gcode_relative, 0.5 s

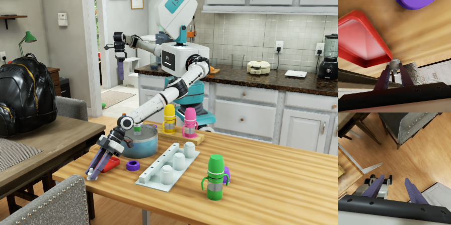R 374 -265 227, 0 0 -100, -11 -99 0, 74. L 726 564 21, 67 24 -71, -33 94 0, 31. Base. Camera 877 1780 715, -36 -87 -33, -92 38 0

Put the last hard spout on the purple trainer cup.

T2 G91 G1 X-29.7 Y-45.0 Z84.1 A0.0 B0.0 C2.4 S23.3
